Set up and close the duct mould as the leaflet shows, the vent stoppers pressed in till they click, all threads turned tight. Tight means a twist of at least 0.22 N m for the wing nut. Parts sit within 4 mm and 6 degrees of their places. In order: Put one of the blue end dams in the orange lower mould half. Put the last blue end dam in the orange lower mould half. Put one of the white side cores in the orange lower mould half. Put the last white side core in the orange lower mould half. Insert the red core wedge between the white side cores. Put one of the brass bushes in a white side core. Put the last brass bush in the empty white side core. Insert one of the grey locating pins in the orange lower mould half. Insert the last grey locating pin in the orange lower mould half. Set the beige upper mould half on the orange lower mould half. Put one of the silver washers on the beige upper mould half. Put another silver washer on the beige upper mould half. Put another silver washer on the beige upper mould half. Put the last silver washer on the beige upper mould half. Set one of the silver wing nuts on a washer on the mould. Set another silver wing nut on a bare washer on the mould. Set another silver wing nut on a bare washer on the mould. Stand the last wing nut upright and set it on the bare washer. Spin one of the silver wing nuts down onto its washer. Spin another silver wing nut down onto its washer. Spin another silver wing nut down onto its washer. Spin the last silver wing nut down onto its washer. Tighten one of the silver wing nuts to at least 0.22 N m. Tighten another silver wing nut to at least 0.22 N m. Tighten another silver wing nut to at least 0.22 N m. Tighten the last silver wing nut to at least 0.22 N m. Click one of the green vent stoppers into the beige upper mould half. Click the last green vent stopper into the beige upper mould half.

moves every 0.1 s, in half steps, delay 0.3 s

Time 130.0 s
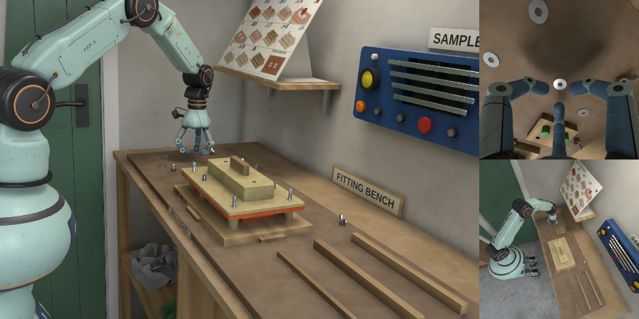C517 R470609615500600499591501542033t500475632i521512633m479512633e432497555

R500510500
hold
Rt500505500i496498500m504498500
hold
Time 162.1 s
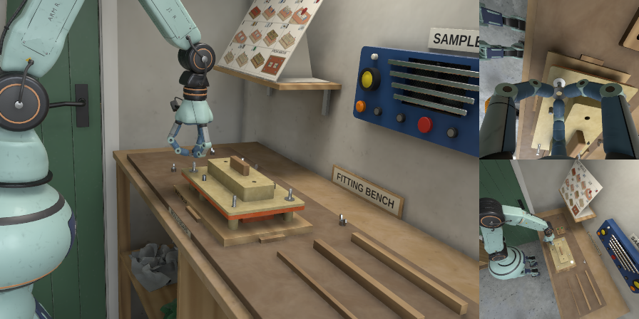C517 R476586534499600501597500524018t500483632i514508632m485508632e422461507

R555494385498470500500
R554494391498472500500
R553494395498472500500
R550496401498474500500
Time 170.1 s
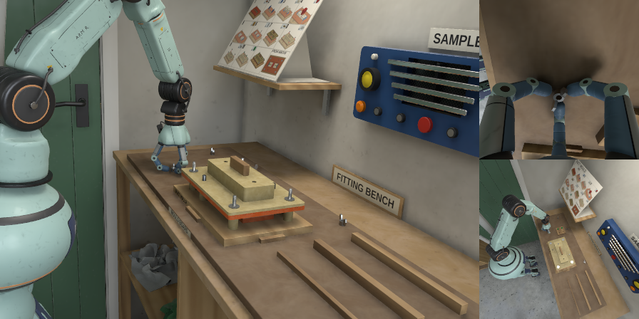C517 R456613587500600500599500510023t500480632i517510632m484510632e428482543

Ri496497500m504498500
Rt500499500i496497500m500500501
Rt500500499i499499499m501499499
Rt500503498i497498497m504497497
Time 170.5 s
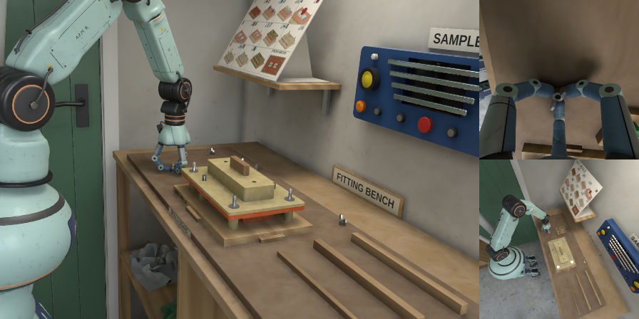C517 R456613587500600500599500510014t500484633i512507632m488507633e428481543

Rt500506497i495497496m506496495
Rt500506497i494496495m507496495
Ri494496496m506496496
hold
hold
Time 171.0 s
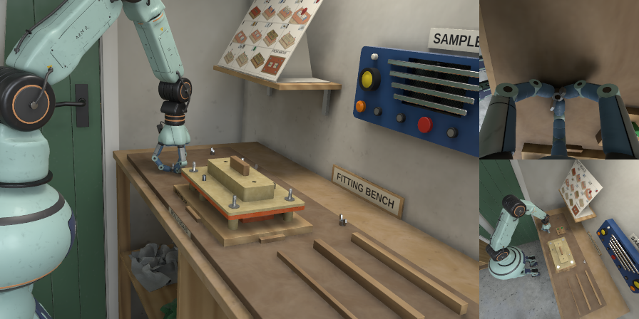C517 R456614587500600500599500510012t500484632i511507632m489506632e428482543

R500490500
R500480498
R504466488
R513456472
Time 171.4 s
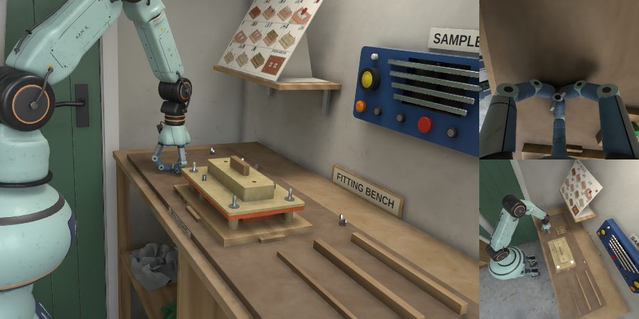C517 R456613587500600500599500510011t500484632i511506632m489506632e428481543

R523452441500498502500
R533452416500496502500
R537452405500496500500
R540452401498496500500
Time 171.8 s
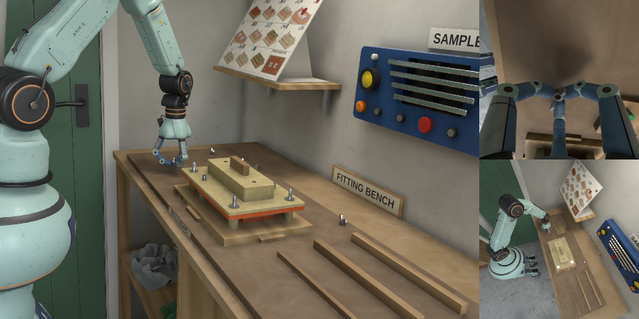C517 R458605582500600500599500510011t500484632i511506632m489506632e426475535

R540452401498496500500
R540452403498496500500
R537454409498496500500
R534458414498496500500
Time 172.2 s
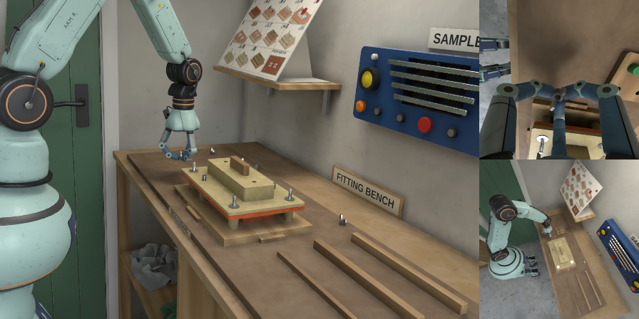C517 R466595562500600500599500514011t500484632i511506632m489506632e424466520

R527468433
R517480458
R509490481498498502500
hold
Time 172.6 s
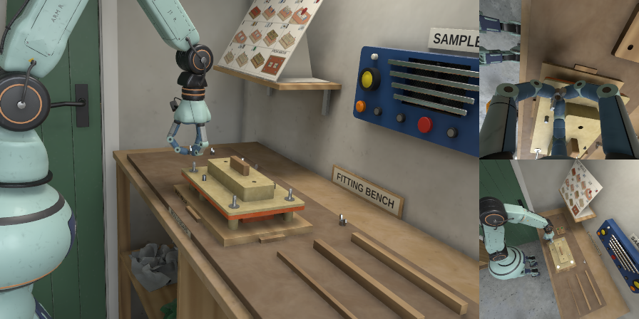C517 R474585542500600501599499516011t500484632i511506632m489506632e420462510

R502500500500500500500
hold
hold
R498510502
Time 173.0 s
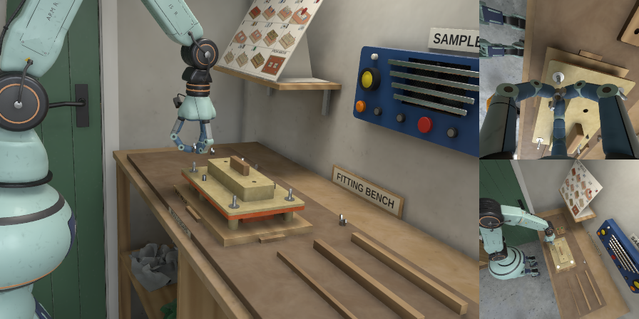C517 R475584539500600500598500517011t500484632i511506632m489506632e420461509

R495520503
R495524503i495496497m505496497
R497522504
R500518500
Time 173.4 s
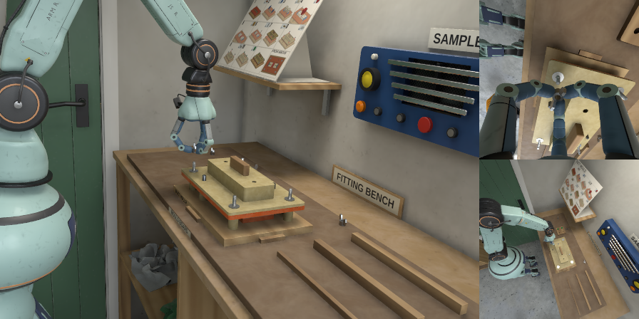C517 R475585539500600500599500517011t500484632i511506632m489506632e421462510

R503512496
R503508496
R505508497
R502508498
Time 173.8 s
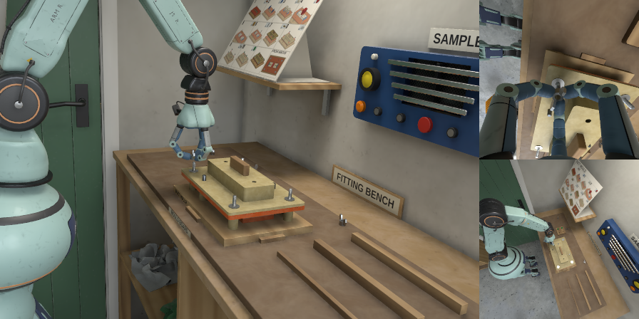C517 R475589539500600500599500517011t500484632i511506632m489506632e423463511

R500506500
hold
R500502500
hold
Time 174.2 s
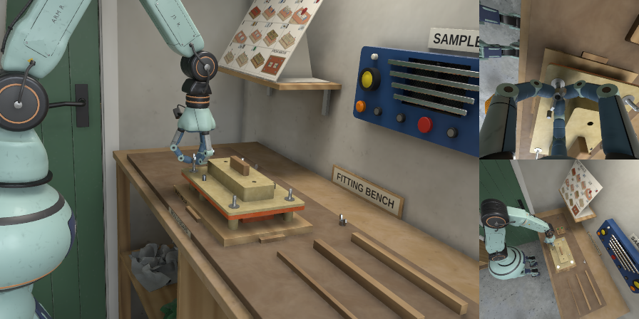C517 R475591539500600500599500517011t500484632i511506632m489506632e425464511

R500500500
R500500500
R500508500
R500516500
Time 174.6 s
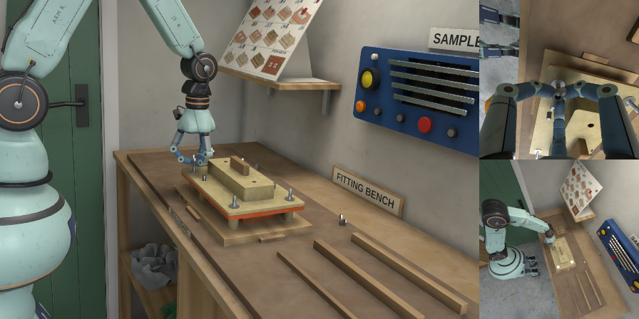C517 R475591539500600500599500517011t500484632i511506632m489506632e425464511

R500518500
R500514500t500504497i496497497m503496497
R498508500t500501499i499499499m501499499
Rt500499500i501500500m499501500
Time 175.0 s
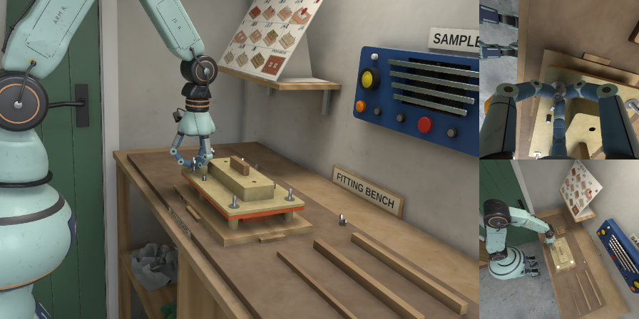C517 R475594539500600500599500517011t500484632i511506632m489506632e426465512

Rt500497500i503502500m497502500
R500502500t500495500i504502500m496502500
Rt500492500i509505500m491505500
Rt500496500m493504500
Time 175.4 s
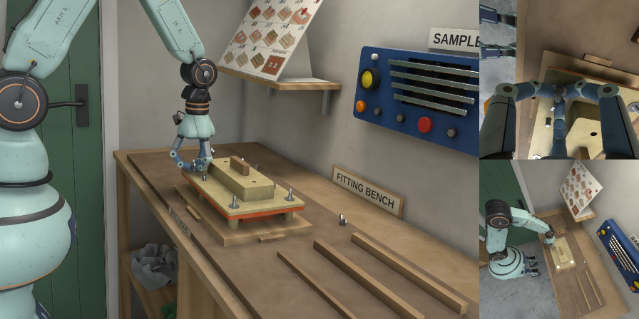C517 R475595539500600500599500517014t500483632i512507632m488508632e427465512

Ri505503501m495502501
hold
hold
Rt500500501
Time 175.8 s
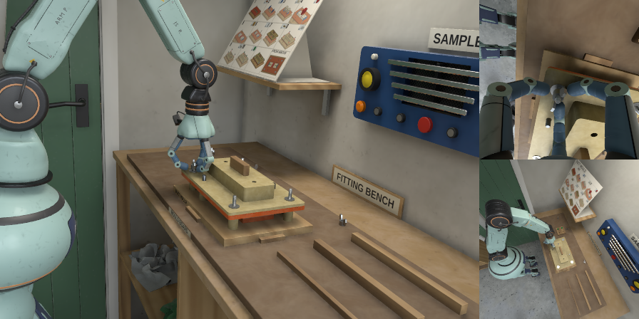C517 R475595539500600500599500517031t500477632i520512633m480511633e427465513

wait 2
R500478500
R499454504
R502436529
R505434557500502500500t500498500i501500500m498501500
R508462588502504500500
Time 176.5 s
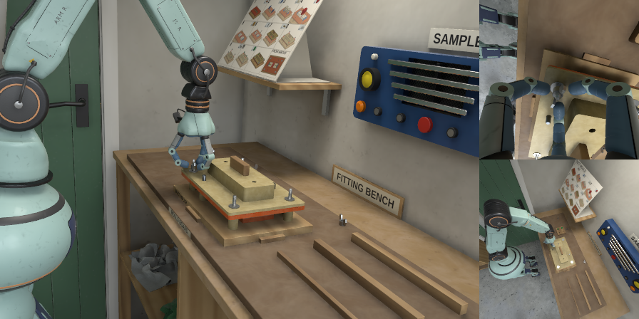C517 R475590539500600500599500517031t500477633i521512633m480511633e424463511

R509500609502504500500m499501500
R510520619502504498500
R509524621502504498500
R507524623504504499500
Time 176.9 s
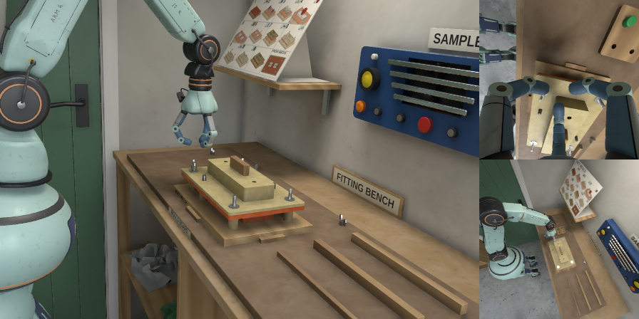C517 R477582556500600501599500515034t500475633i521512633m478512633e423464516

R507524621504504499500
R510524619504504499500
R509524621504504499500
R509524621504504499500
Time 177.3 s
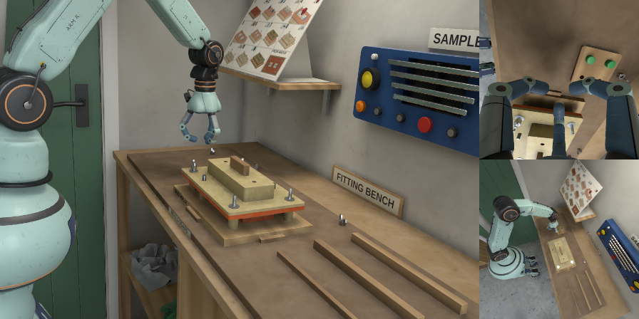C517 R479587583501600502599499512034t500475633i522512633m478512633e429474531

R509524621504504499500
R510524619505504497500
R510526619505504497500
R510524615504504499500
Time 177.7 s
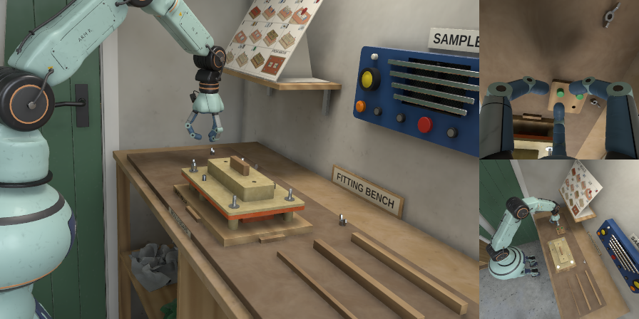C517 R481592612502600504600498508034t500475633i522512633m478512633e433488546

R509526607504504499500
R507532572
R505536535
R502522511
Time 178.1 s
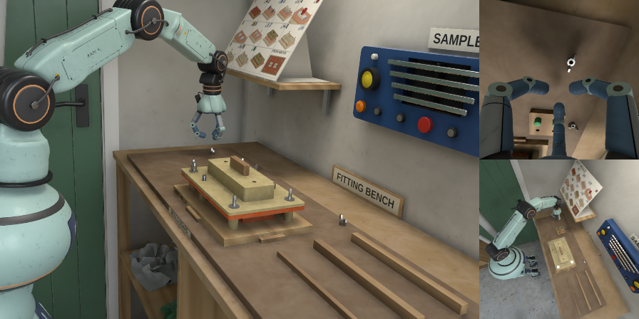C517 R482597633503600505600497506034t500475633i522512633m478512633e435509561

hold
hold
R502514500500488500500
R504528501500478500500
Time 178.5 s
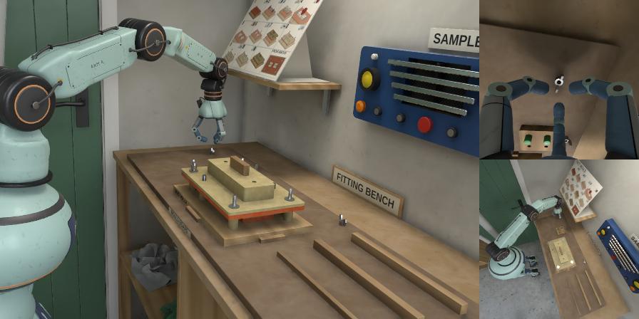C517 R483602638503600506600496505034t500475633i522512633m478512633e435517564

R504544501500476500500
R502548500500480500500
R500542500500488500500
R500526500
